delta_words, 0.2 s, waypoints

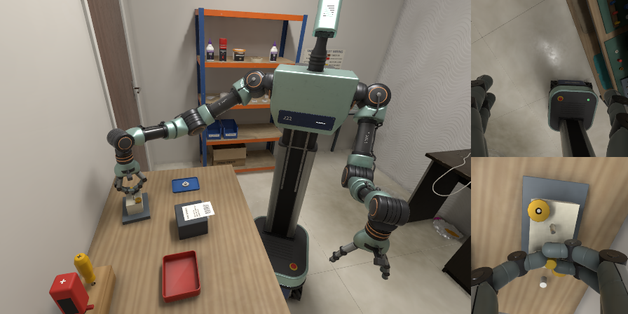R -393 627 732, 0 100 0, -85 0 -53, 0, tips 0 -11 130, 12 1 128, -12 10 132. L 418 639 436, 0 100 0, -96 0 28, 126, tips 0 75 145, 12 -74 147, -12 -74 147. Base. Camera 724, 3 52 86, 100 -5 0

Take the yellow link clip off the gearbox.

R up 6 away 1t500505497i500501501m500491496 L right 0 tipaway 0 B500500500
